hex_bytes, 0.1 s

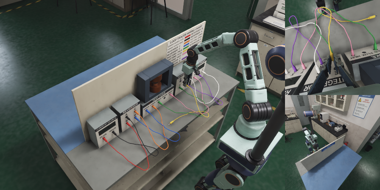R 307 1138 1274, -5 100 5, -75 -1 -66, 11. Base. Camera 2096, 0 70 71, 100 0 0

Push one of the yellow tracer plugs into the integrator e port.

7D17FA7F6800800800FFF800800800
